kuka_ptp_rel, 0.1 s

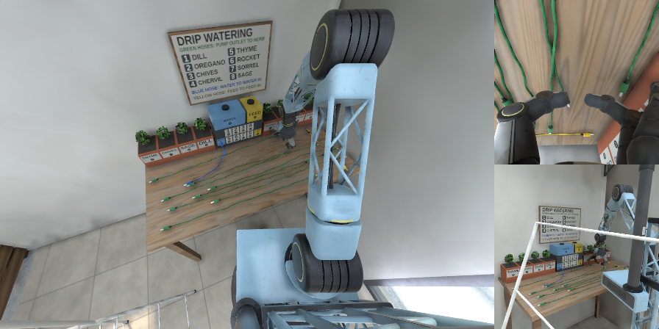R joints 1 37 -1 108 -16 27 -12, 732 -60 851, 15 -14 -98, 90 42 8, 25, tips 0 -25 157, 30 124 157, 0 23 160, -30 124 157. Torso joints 463. Base. Head -2 54. Camera 13 201 1605, 59 -2 -81, -3 -100 0

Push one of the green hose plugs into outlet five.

PTP_REL {A1 -0.12, A2 0.05, A3 -0.02, A4 -0.08, A5 0.01, A6 0.04, A7 0.10}
GRIP(45.4)
SET_thumb({thumb_x 0.0, thumb_y -3.8, thumb_z -1.0})
SET_middle({middle_x 0.0, middle_y 4.5, middle_z 0.0})
